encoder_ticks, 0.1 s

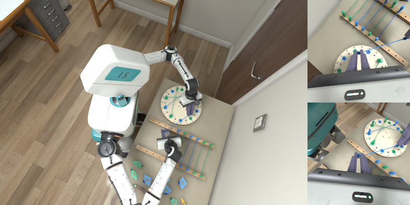R joints 98 58 -99 125 -61 58 133, 325 -76 112, -17 58 -80, 96 27 -1, 13. L joints 76 36 -66 107 81 -85 7, 484 65 113, 19 -34 -92, -87 -50 0, 13. Torso joints 293. Base. Camera 235 -307 1184, 0 36 -93, 99 11 5
3159,2707,926,3468,1353,2712,3557,13,2912,2457,1296,3263,2964,1080,2124,13,293,0,0,2048

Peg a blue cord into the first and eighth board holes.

3156,2599,928,3444,1317,2661,3642,0,2911,2470,1305,3206,2974,1084,2056,0,293,0,0,2048
